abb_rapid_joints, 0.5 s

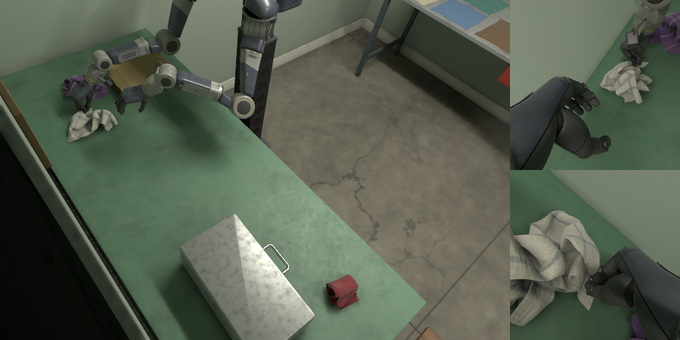R joints -4 37 10 51 -2 -46 -6, 676 -200 816, 8 0 -100, 100 0 8, 0, tips 16 47 124, 22 53 126, 7 47 126, -13 47 122, -27 49 110. L joints 31 40 -61 93 35 -62 3, 562 45 961, 17 -12 -98, -81 55 -21, 50, tips 15 -14 124, 21 -79 125, 4 -79 125, -13 -80 121, -28 -82 109. Torso joints 637. Base. Camera 937 1108 2041, -43 -40 -80, -77 63 10
T_ROB_R: MoveAbsJ [-4.1,37.2,10.2,51.0,-2.2,-46.3,-5.6], vmax, fine, tool0;
T_ROB_R: g_MoveTo 0.0;
T_ROB_R: Set_thumb [16.1,46.8,124.4];
T_ROB_R: Set_index [21.7,53.0,126.5];
T_ROB_R: Set_middle [7.3,47.0,125.5];
T_ROB_R: Set_ring [-12.6,46.8,121.8];
T_ROB_R: Set_little [-27.5,48.9,109.6];
T_ROB_L: MoveAbsJ [31.3,40.0,-60.7,92.8,34.6,-61.5,2.8], vmax, fine, tool0;
T_ROB_L: g_MoveTo 49.9;
T_ROB_L: Set_thumb [14.7,-14.3,124.1];
T_ROB_L: Set_index [21.0,-79.1,125.4];
T_ROB_L: Set_middle [3.9,-79.3,125.1];
T_ROB_L: Set_ring [-12.9,-79.9,121.2];
T_ROB_L: Set_little [-27.9,-82.0,109.5];
Set_torso [636.7];
Set_base [0.0,0.0,0.0];

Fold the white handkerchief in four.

T_ROB_R: MoveAbsJ [-4.1,37.9,10.1,51.0,-2.6,-48.0,-5.3], vmax, fine, tool0;
T_ROB_R: Set_thumb [15.4,47.8,122.4];
T_ROB_R: Set_index [20.8,48.3,124.3];
T_ROB_R: Set_middle [4.5,48.8,124.4];
T_ROB_R: Set_ring [-12.6,52.8,121.8];
T_ROB_R: Set_little [-28.5,54.9,109.6];
T_ROB_L: g_MoveTo 49.7;
T_ROB_L: Set_thumb [14.8,-14.2,124.1];
T_ROB_L: Set_index [20.9,-79.4,125.4];
T_ROB_L: Set_middle [3.9,-79.1,125.1];
T_ROB_L: Set_ring [-12.9,-79.3,121.3];
T_ROB_L: Set_little [-27.8,-81.3,109.4];
Set_base [-0.1,0.1,0.0];
